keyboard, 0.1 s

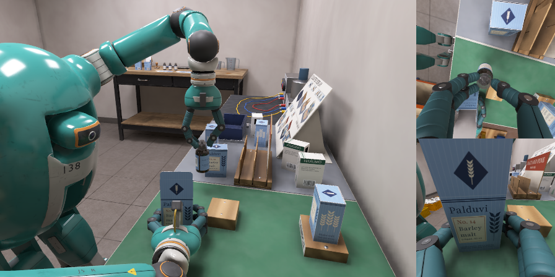R -50 370 511, 3 18 98, 100 -2 -3, 64, tips 0 -55 147, 12 26 150, -12 26 150. L -10 251 661, 1 100 0, 100 -1 0, 18, tips 0 17 146, 12 -18 146, -12 -18 147. Base. Camera 411, 0 35 94, 100 -1 0

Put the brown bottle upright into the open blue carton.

R> x15 L> a3 r21 s4 x15 thumb 0 -1 0 index 0 1 0 middle 0 1 0
